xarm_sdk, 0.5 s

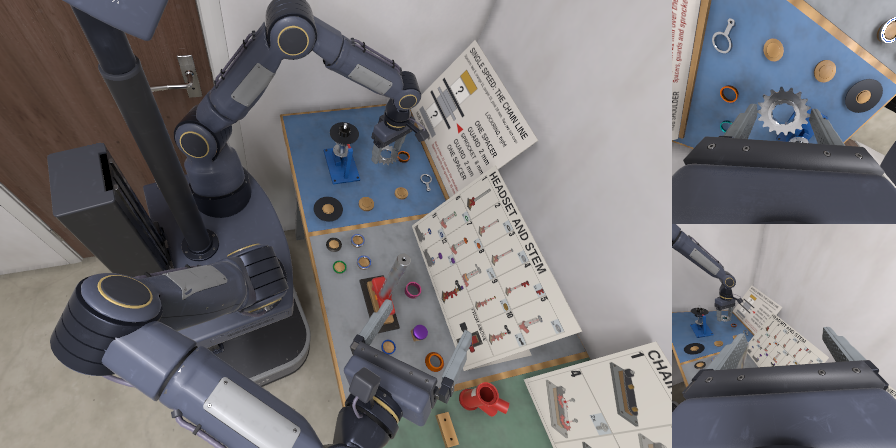R 252 -439 456, 85 53 -10, 51 -75 43, 110. L 531 83 140, 1 0 -100, -97 -25 0, 76. Base. Camera 32 -515 995, 27 43 -86, 92 -39 9
right.set_servo_cartesian([252.2, -439.0, 455.9, 102.7, -64.1, 110.4])
right.set_gripper_position(850)
left.set_servo_cartesian([531.0, 83.1, 139.6, -179.8, -0.3, -75.5])
left.set_gripper_position(589)
base.move(0.0, 0.0, 0.0)

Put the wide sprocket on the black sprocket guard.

right.set_servo_cartesian([251.8, -438.6, 456.3, 102.6, -64.0, 110.5])
left.set_servo_cartesian([471.8, 168.5, 205.6, -180.0, 0.1, -63.3])
left.set_gripper_position(493)
base.move(0.3, -0.1, 0.0)
